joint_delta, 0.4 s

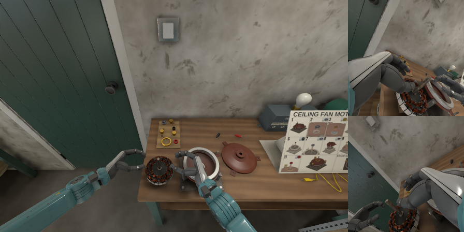R joints -10 14 -30 113 -5 -13 92, 405 -8 136, 36 91 -21, 93 -37 -1, 34, tips 15 22 124, 21 71 125, 5 71 125. L joints 6 47 -38 100 -23 15 140, 421 134 110, 8 -97 -21, -100 -8 2, 34, tips 15 -22 124, 21 -71 125, 5 -71 125. Torso joints 349. Base. Head 0 43. Camera 137 0 630, 73 0 -68, 0 -100 0

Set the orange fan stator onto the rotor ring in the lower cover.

R508471477436498579497501t500500500i500500500m500500500 L513430501412479605486501t500500500i500501500m500500500 B500500500 E500500
